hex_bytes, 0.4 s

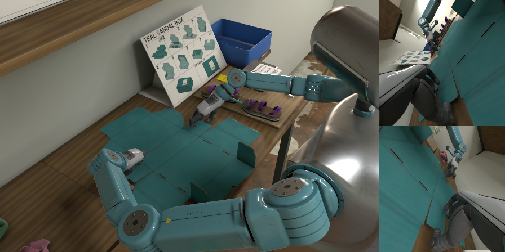R 34 845 1062, -31 94 11, -78 -19 -59, 32, tips 15 13 108, 16 78 108, 6 43 74. L -187 844 819, -13 94 30, -52 19 -84, 33, tips 15 -13 108, 16 -79 108, 6 -44 74. Base. Camera 853, 0 62 78, 100 1 0

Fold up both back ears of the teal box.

7BE8C26D5800800800B1980E8067FF8008008008008008007C77426D7800800800B108067F47F3800800800800800800800800800
